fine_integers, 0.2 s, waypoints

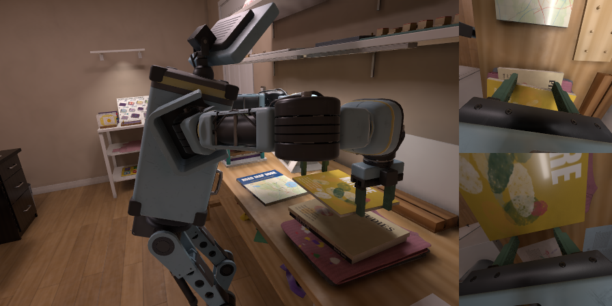R 467 -363 172, 0 -4 -100, 99 15 0, 70. L 424 -92 169, 0 5 -100, 99 15 1, 70. Base. Camera 69 -910 535, 7 95 -31, 99 -10 -7
46712,-36263,17192,20231,23647,-447,7018,42438,-9168,16921,-20222,-23642,-543,7046,0,0,0

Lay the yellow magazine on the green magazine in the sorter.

46550,-35310,17346,20218,23947,-130,6980,42428,-10058,17201,-20329,-23876,-204,7045,4,6,0
